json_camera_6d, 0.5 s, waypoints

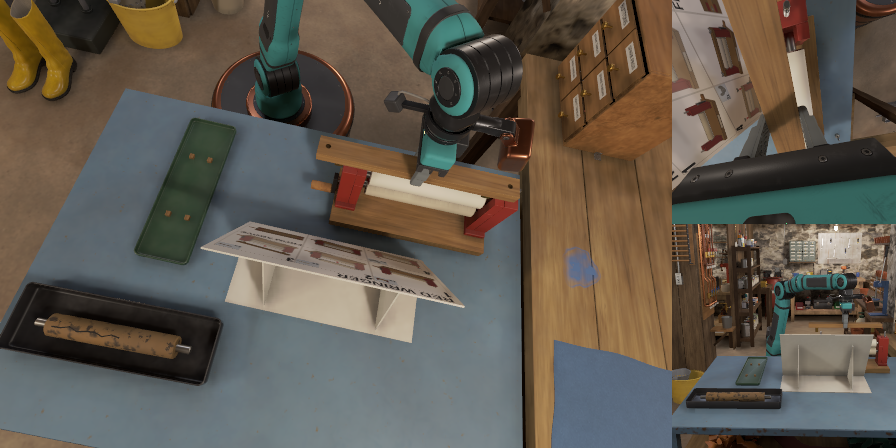R 151 -101 650, -10 37 92, 19 -91 38, 40. Camera 805, 10 -36 -93
{"arm": {"position": [0.151, -0.101, 0.650], "rotation": [-0.977, -0.212, -0.024, 0.187, -0.906, 0.380], "gripper": 0.040}}

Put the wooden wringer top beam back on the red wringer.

{"arm": {"position": [0.203, -0.111, 0.685], "rotation": [-0.977, -0.210, -0.021, 0.187, -0.907, 0.378], "gripper": 0.030}}
